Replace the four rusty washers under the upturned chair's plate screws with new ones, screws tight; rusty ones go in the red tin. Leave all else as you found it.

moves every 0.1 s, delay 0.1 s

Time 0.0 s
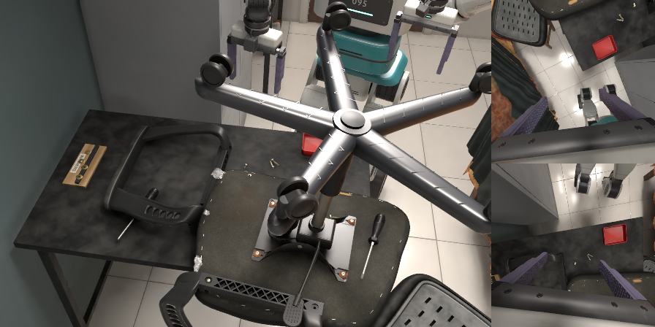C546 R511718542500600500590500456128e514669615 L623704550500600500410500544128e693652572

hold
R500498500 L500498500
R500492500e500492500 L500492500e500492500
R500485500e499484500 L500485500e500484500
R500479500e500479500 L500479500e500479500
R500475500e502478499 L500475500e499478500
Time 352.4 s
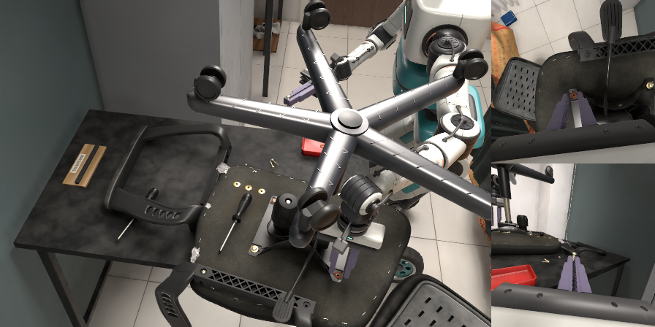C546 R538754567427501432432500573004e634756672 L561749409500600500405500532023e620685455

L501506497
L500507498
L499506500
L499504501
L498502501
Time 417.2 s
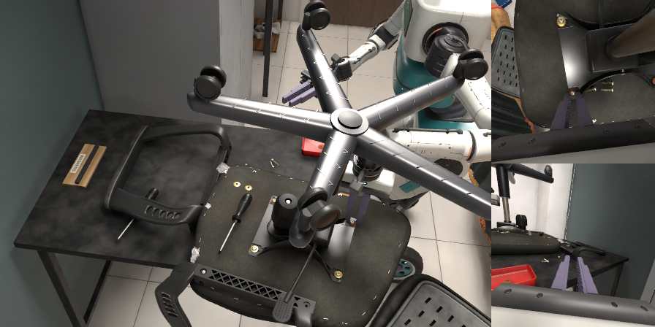C546 R538754567426501433433500574018e635755671 L575753449500600500406500534015e650688455

L496501497
L491501510
R501500499 L492501516
R500500500 L497500516
L505500504
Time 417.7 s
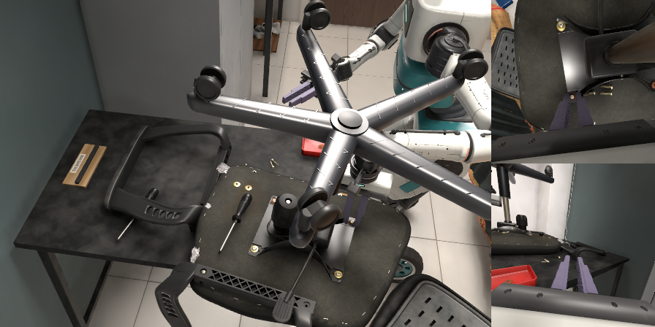C546 R538754566426501432432500574018e635755670 L574753449501600499405502532015e648688454

R499501502 L510500490
L508500483
R500500499 L504500484e500503500
L496500497e493504499
R501499498 L491500510
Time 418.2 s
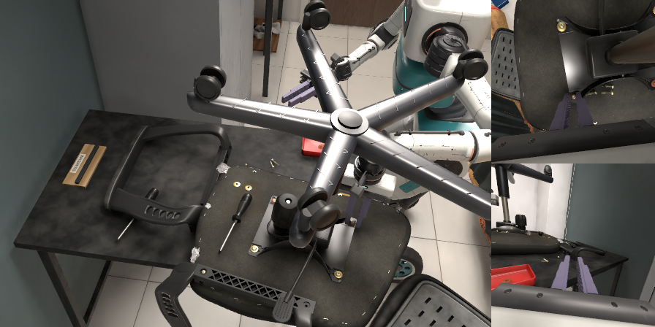C546 R537754567426501433433500574018e635756671 L574753447499600501406498534015e650688455

L492501517
R500501501 L497500516
L505500503
R499500502 L510500489
R500500501 L508500482
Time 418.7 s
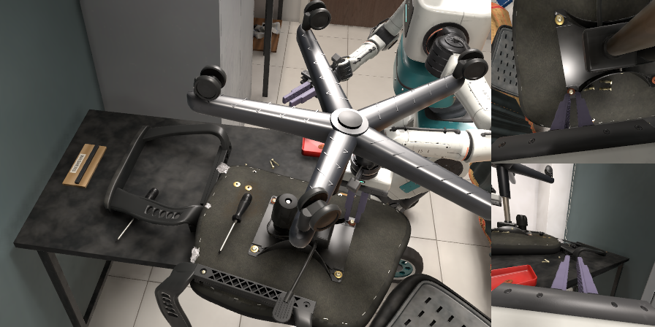C546 R538754567426501433433500574018e635755671 L575753450500600500406500533014e650688455

R500500499 L503500484
L496500497
R501499498 L491501510
L492501517
R500501501 L497500516
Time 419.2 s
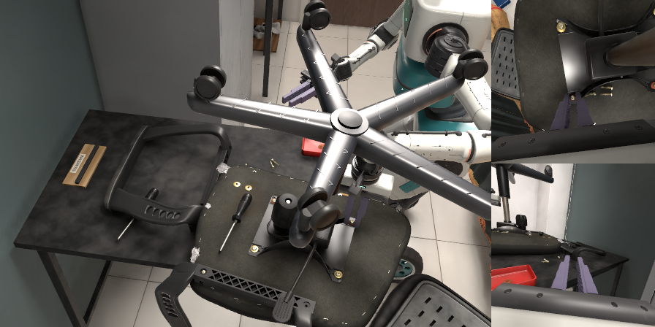C546 R538754566426501432432500574018e635755670 L573753448501600499405501532015e648687454

L505500504
R499501502 L509500491e512503502
L504500490e505504501
R500499499 L497500495
L497500498
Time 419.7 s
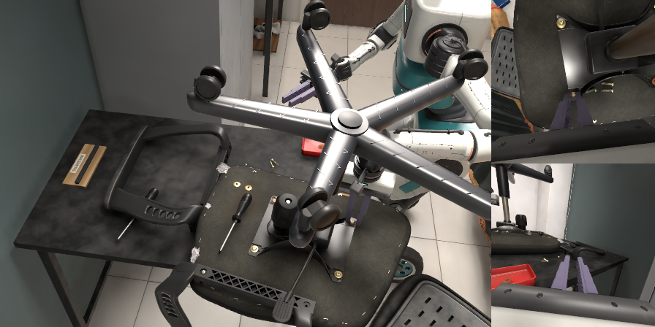C546 R538754567426501433433500574018e634756671 L574753448500600500406500533014e649688455

hold
L499500500
hold
L499500500
L495500503
L491500507
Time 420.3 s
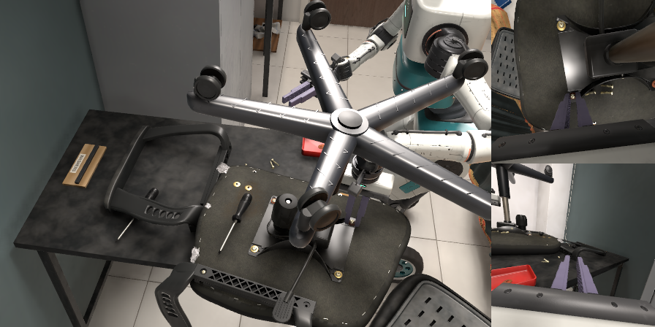C546 R538754567426501433433500574018e634756671 L574753448500600500406500533014e649688455

L493499511
L497499514
L505500504
R500501501 L510500490
L509500482
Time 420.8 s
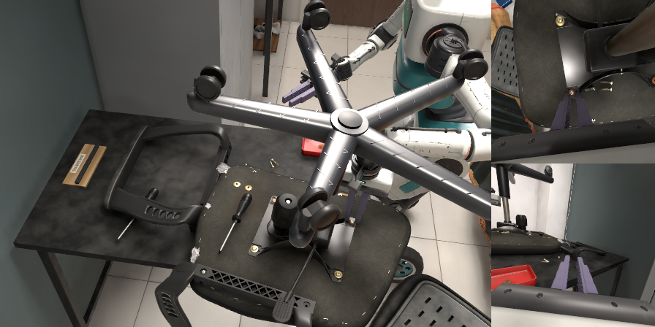C546 R538754567426501433433500574018e634756671 L575753449500600500406500534015e650688455

L503500484
R500499499 L496500496
R500499498 L491501510
R500500499 L492501517e492503499
R500501501 L497500516
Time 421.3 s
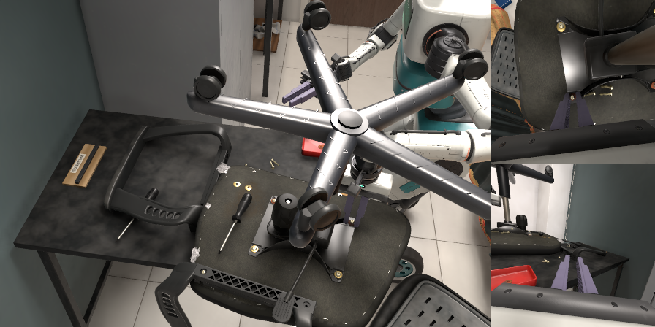C546 R538754566426501432432500574018e634756671 L573753448501600500405501532015e648687454

L505499505
R499501502 L510500490
L508500483
R500499499 L504500484
L496501496
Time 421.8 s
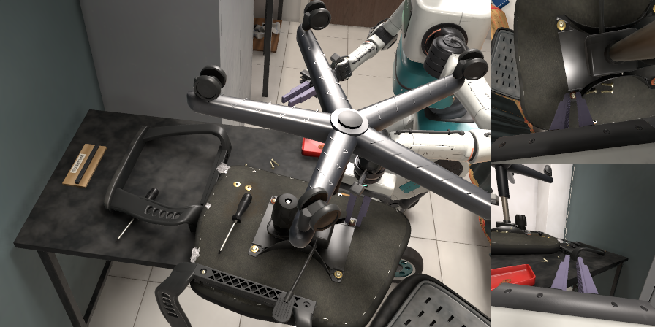C546 R537754568426501433433500574018e635756671 L574753447499600501406498534015e650688455

R501499498 L490501510
L492500517
R500501501 L497499516
L505500504
L510500490e515505503
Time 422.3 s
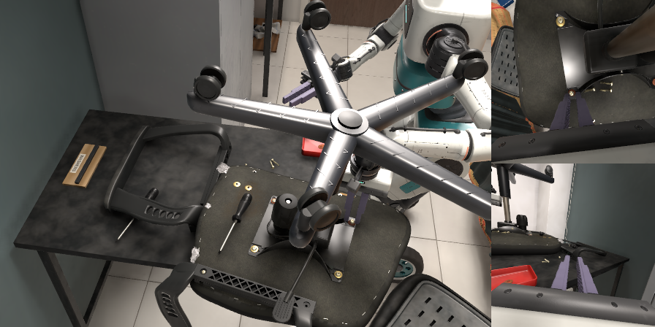C546 R538754567426501432432500574018e634756671 L574753450501600500406501533014e649688455

L508500482
L504500483
L496501497
R501499499 L491501510
L493500517
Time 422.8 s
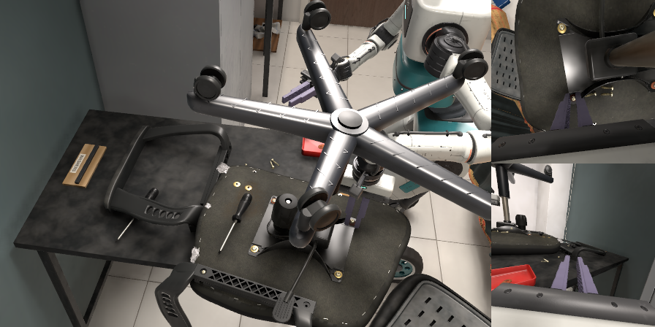C546 R538754567426501432432500574018e635755671 L573753448500600500405500533015e648688454

L497499516
L505500503
R499501502 L510500489
L508500483
R500500499 L504500484
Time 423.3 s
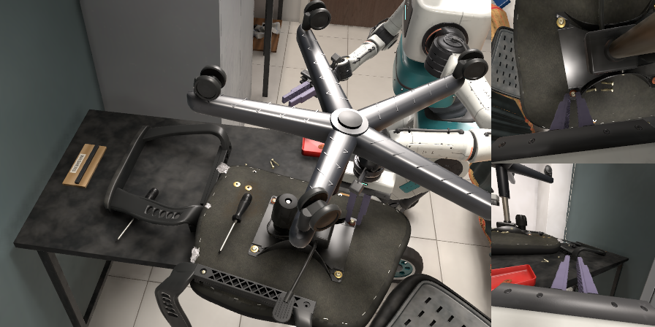C546 R537754568426501433433500574018e635755671 L574753448499600501406499534016e650688455

L496500496
R501499498 L490500510e488503498
L492500517e492504499
R500500501 L497500516e500501500
L505500503
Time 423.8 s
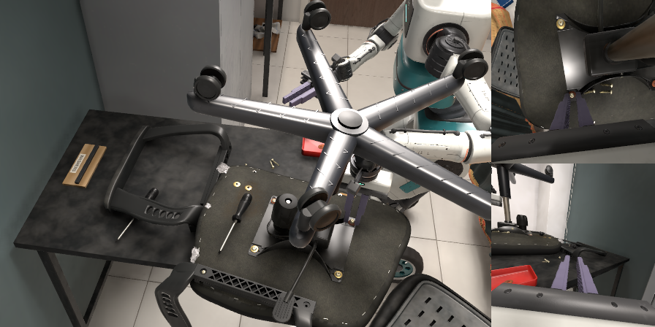C546 R538754566426500432432500574018e634756671 L574753450502600499405502532015e648689454

R499502502 L509500490
L504500489
R500500499 L498500494
L497500498
hold
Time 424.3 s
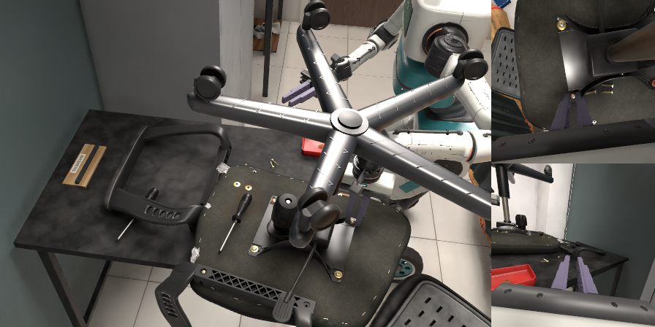C546 R538754567426501433433500574018e635755671 L574753448500600500406500533014e649688455

hold
hold
L500499500
L498497499
L493497501
L490499503
